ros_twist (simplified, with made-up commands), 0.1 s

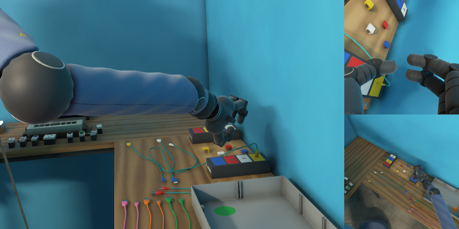R 851 -194 149, 61 65 -46, 52 12 85, 16, tips 0 -20 158, 15 18 160, -15 18 160. Base. Camera 340 -1481 537, 23 94 -24, 97 -25 -6

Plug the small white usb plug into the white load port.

twist: {linear: {x: -0.055, y: 0.123, z: -0.005}, angular: {x: -0.92, y: -0.47, z: 0.61}}
gripper: {position: 0.016}
thumb: {thumb_x: 0.000, thumb_y: 0.000, thumb_z: 0.000}
index: {index_x: 0.000, index_y: 0.000, index_z: 0.000}
middle: {middle_x: 0.000, middle_y: 0.000, middle_z: 0.000}
cmd_vel: {linear: {x: 0.000, y: 0.000}, angular: {z: 0.00}}
